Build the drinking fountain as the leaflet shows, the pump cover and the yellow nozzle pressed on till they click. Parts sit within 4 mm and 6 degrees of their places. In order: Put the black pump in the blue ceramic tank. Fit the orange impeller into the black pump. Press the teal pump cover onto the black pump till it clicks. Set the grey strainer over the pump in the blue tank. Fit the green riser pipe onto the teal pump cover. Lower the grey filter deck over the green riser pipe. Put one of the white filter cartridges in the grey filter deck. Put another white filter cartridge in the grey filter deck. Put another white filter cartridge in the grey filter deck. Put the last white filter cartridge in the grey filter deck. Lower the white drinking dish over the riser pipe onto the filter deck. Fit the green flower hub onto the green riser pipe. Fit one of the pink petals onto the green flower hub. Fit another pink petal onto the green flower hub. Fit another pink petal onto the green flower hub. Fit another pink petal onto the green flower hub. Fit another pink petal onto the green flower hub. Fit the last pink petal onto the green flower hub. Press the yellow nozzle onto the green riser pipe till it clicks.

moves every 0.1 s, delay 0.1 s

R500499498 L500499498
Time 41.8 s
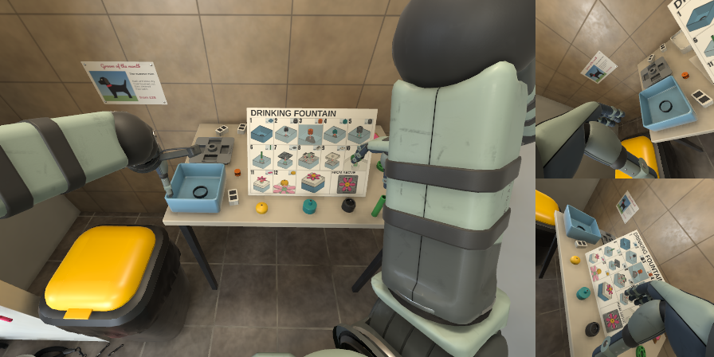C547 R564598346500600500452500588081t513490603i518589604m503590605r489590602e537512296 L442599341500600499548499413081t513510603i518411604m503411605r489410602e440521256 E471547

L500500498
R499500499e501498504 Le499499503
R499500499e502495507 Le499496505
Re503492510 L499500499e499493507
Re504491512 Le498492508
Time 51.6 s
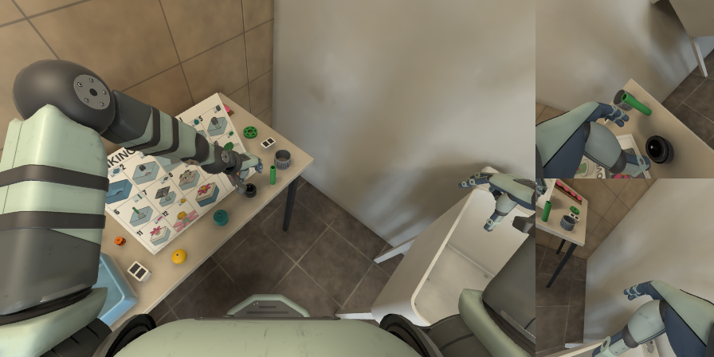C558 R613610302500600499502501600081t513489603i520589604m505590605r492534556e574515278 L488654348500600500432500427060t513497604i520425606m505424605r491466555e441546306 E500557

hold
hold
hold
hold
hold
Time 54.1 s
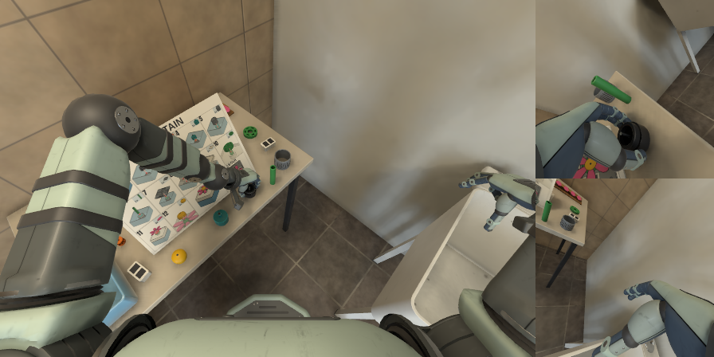C558 R613610302500600499502501600081t513489603i520589604m505590605r492534556e574515278 L486670346499600500429500429041t513488604i520435606m505435605r491466556e442559309 E500557

Lt501485498i499508499m500507498r500500497
Lt502481497i499508498m500507498
L499497499t502485498i499506499m500505499
L499487499t501484497i499509498m500508498r500500498e494492498
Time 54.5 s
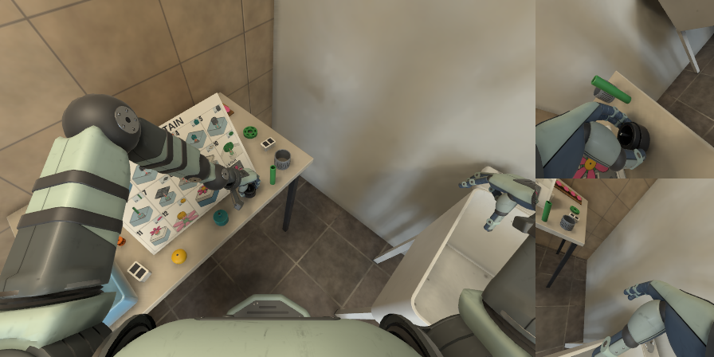C558 R613610302500600499502501600081t513489603i520589604m505590605r492534556e574515278 L486670346499600500429500429038t513487604i520436605m505437605r491466553e442559309 E500557

L497476498500501500500r500500498e490481495
L490466492500504499500r500500498e487470491
L482463485500507499500t501483497r500500498e482466487
L472469476500511500500t502481497i499510499m500509498r500499498e473471485
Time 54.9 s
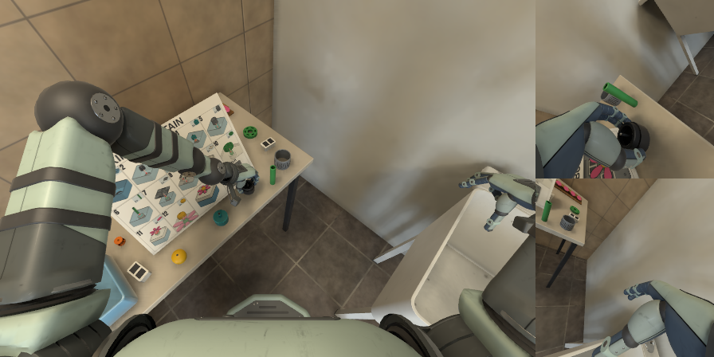C558 R613610302500600499502501600081t513489603i520589604m505590605r492534556e574515278 L484661345500600500427500431038t513487604i520436605m505437605r491466551e438551307 E500557

L464478470500514500500t502479495i499511498m500510497r500499498
L460486467499516500500t502478495i499512498r500499498
L458491466499517500500m500511497r500499498
L458493466500517500500
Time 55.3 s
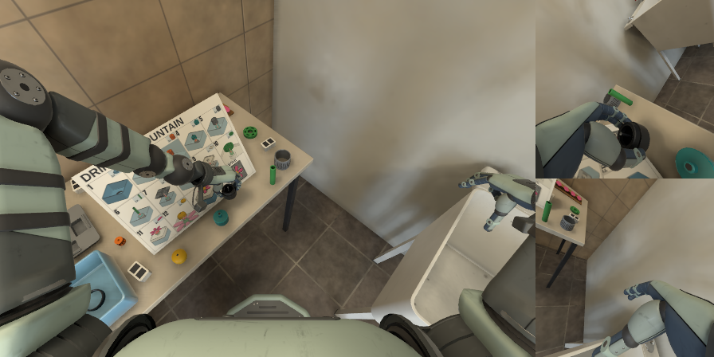C558 R613610302500600499502501600081t513489603i520589604m505590605r492534556e574515278 L470650333500600500415500447037t513486604i520436605m505437605r491465549e425540300 E500557

L459493465500516500500
L459492465500516500500
L459492466500517501500t502480496i499511498m499510497r500499499
L459493466499515501500
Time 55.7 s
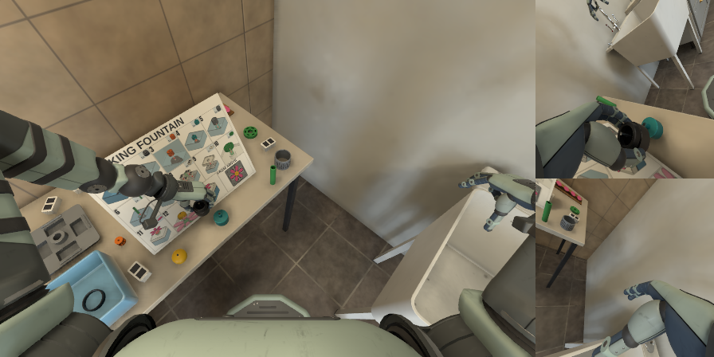C558 R613610302500600499502501600081t513489603i520589604m505590605r492534556e575515278 L452647318501600501405501470037t513486604i520437605m506437605r491465547e412536291 E500557

L459493465499513501500
L459492466500511500500t502482496i498510498m500509498
L459492466500508500500m500508498
L459492465499506501500
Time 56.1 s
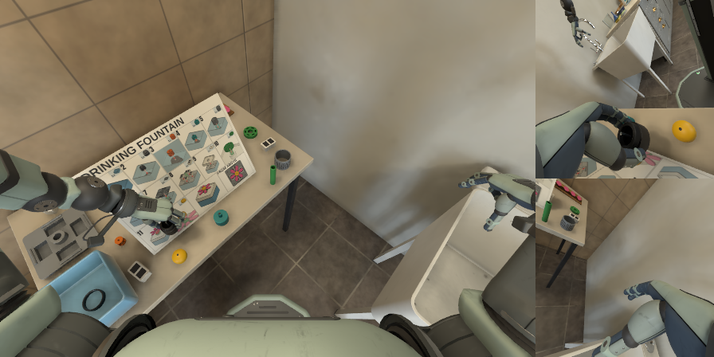C558 R613610302500600499502501600081t513489603i520589604m505590605r492534556e575515278 L434644304501600501401501489037t513486604i520437605m505437605r491464546e405531282 E500557

L459492465499504501500t502481496m500509497
L459492466500503501500t502480496i499511498
L459493465500502500500t502479496
L460493465500502500500t502479495m500510497
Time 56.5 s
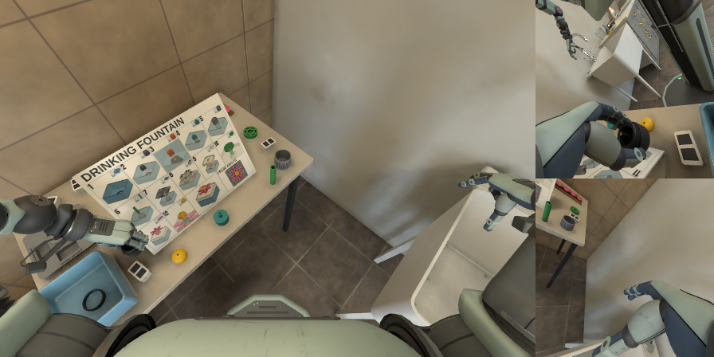C558 R613610302500600499502501600081t513489603i520589604m505590605r492534556e575515279 L416641290500600500400500496037t513486604i520436605m505437605r491464546e401527274 E500557

L460493466499502501500
L460494466499502501500
L460499466
L465513470500502500500
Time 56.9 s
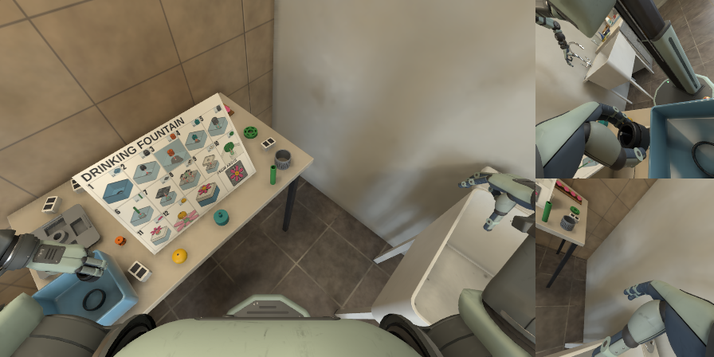C558 R613610302500600499502501600081t513489603i520589604m505590605r492534556e575515279 L398638275500600500400500499037t514486604i520436605m505437605r491464546e397527267 E500557

L471528475
L482538484e477533495
L492541493e480534497
L498534497e487527500
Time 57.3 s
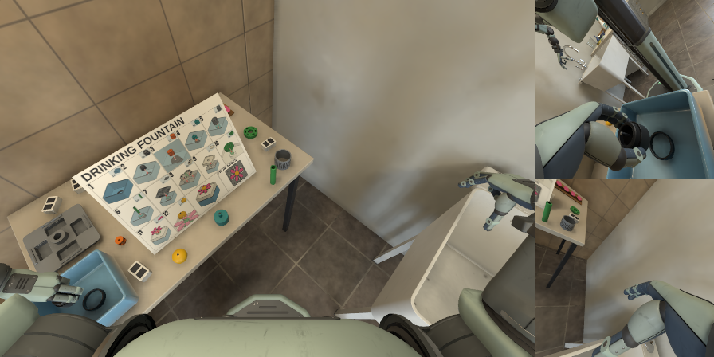C558 R613610302500600499502501600081t513489603i520589604m505590605r492534556e575515279 L385649265501600500400501501037t514486604i520436605m505437605r491464546e387538264 E500557

L501523499t500479496e492519500
L502511500e497509501
Le499502500
Lt501480496m500509498
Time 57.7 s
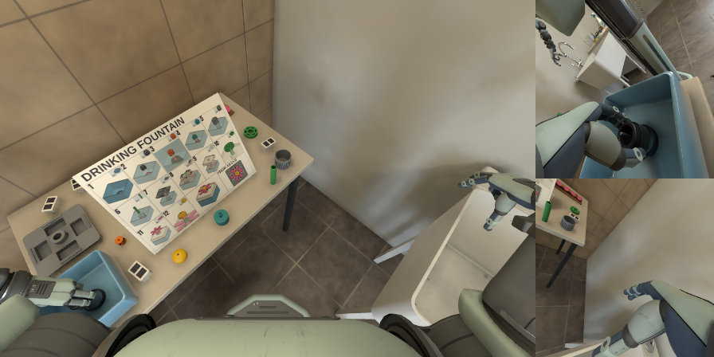C558 R613610302500600499502501600081t513489603i520589604m505590605r492534556e575515279 L384660264501600500400501501037t513486604i520437605m505437605r491464546e383548264 E500557

L501499499t501482496i499510498m500508498
Li499509498
Lt501483497m500508498
L501499499t502481496i499510498
